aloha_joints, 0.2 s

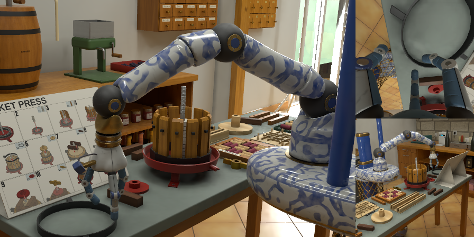R joints -57 57 6 63 -11 61 97, 376 509 74, 6 -4 -100, 85 -53 7, 66, tips 0 -70 147, 23 13 146, -23 13 146. Torso joints 520. Base. Camera -397 1297 572, 57 -78 -25, -80 -59 4
[-0.990, 0.991, 0.110, 1.105, -0.190, 1.062, 1.700, 0.46, 0.000, -0.070, 0.147, 0.023, 0.013, 0.146, -0.023, 0.013, 0.146, 0.520, 0.000, 0.000, 0.000]

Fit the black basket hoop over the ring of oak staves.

[-0.988, 0.989, 0.110, 1.107, -0.190, 1.061, 1.699, 0.46, 0.000, -0.070, 0.147, 0.023, 0.013, 0.146, -0.023, 0.014, 0.147, 0.520, -0.003, 0.031, -0.001]
